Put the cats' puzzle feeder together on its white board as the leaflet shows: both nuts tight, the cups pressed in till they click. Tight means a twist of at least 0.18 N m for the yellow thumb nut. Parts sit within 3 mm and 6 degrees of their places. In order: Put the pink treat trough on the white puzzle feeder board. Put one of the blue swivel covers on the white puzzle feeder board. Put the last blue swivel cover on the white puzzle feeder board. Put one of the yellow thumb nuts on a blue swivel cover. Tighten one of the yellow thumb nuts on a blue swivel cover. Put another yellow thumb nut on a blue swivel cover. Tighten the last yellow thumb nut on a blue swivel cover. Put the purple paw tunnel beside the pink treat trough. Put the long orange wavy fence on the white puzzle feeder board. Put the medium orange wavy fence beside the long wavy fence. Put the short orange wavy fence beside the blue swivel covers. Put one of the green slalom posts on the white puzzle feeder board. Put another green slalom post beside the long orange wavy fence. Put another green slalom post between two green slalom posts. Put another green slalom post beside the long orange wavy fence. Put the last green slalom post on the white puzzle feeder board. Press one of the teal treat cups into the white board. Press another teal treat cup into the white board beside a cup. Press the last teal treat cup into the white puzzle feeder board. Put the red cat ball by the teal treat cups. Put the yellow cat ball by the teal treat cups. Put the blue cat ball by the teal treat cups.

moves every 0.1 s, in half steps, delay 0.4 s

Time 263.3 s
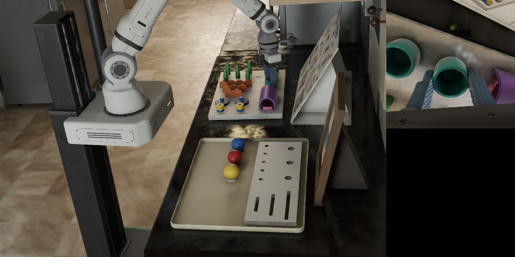C529 R544727724501600500527499404043e477605713

R500508500
hold
hold
R500500500
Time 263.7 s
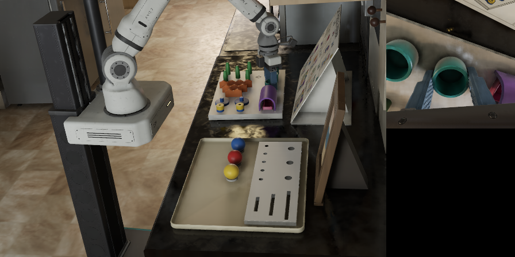C529 R544729724501600500527499404043e478606713

hold
hold
hold
R500500500500500500515
R500500500500500500511
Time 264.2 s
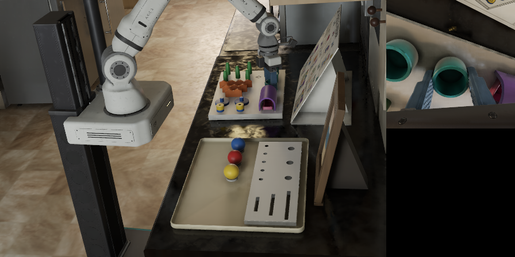C529 R544729724500600500527500404043e479606713

hold
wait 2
R500500500
R500498500
R500486500
